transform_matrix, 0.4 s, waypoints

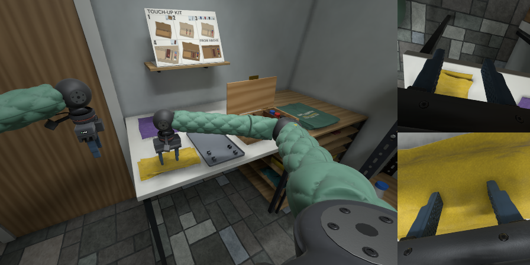R 668 -264 15, 0 0 -100, 20 98 0, 59. L 725 -16 152, 0 0 -100, 98 -20 0, 50. Base. Head -35 32. Camera 136 -54 522, 69 -48 -54, -57 -82 0
right matrix: -0.981 0.196 0.000 0.668 0.196 0.981 -0.004 -0.264 -0.001 -0.004 -1.000 0.015; gripper: 0.059
left matrix: 0.196 0.981 -0.001 0.725 0.981 -0.196 0.002 -0.016 0.002 -0.002 -1.000 0.152; gripper: 0.050
base: 0.000 0.000 0.000
head: -0.611 0.560

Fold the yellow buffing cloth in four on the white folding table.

right matrix: -0.981 0.196 0.000 0.668 0.196 0.981 -0.004 -0.264 -0.001 -0.004 -1.000 0.010
left matrix: 0.196 0.981 -0.001 0.725 0.981 -0.196 0.003 -0.016 0.003 -0.001 -1.000 0.152
head: -0.609 0.560
